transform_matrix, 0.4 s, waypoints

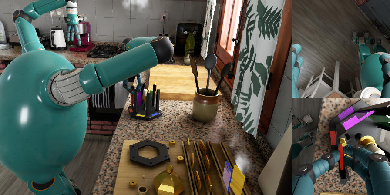R 400 -54 126, 8 -4 -100, 93 -36 9, 0, tips 0 -8 145, 12 7 146, -12 7 146. L 261 354 326, 0 0 -100, 0 -100 0, 126, tips 0 75 145, 12 -74 147, -12 -74 147. Base. Camera -215 -996 580, 54 74 -40, 81 -58 3
right matrix: 0.359 0.930 0.079 0.400 0.933 -0.357 -0.042 -0.054 -0.011 0.089 -0.996 0.126; gripper: 0.000; thumb: 0.000 -0.008 0.145; index: 0.012 0.007 0.146; middle: -0.012 0.007 0.146
left matrix: 1.000 0.001 0.000 0.261 0.001 -1.000 -0.002 0.354 0.000 0.002 -1.000 0.326; gripper: 0.126; thumb: 0.000 0.075 0.145; index: 0.012 -0.074 0.147; middle: -0.012 -0.074 0.147
base: 0.000 0.000 0.000

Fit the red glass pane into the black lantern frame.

right matrix: 0.360 0.930 0.080 0.400 0.933 -0.358 -0.040 -0.053 -0.008 0.089 -0.996 0.107; thumb: 0.000 0.011 0.134; index: 0.012 -0.008 0.140; middle: -0.012 -0.009 0.139
left matrix: 1.000 0.000 -0.001 0.261 0.000 -1.000 0.000 0.354 -0.001 0.000 -1.000 0.326
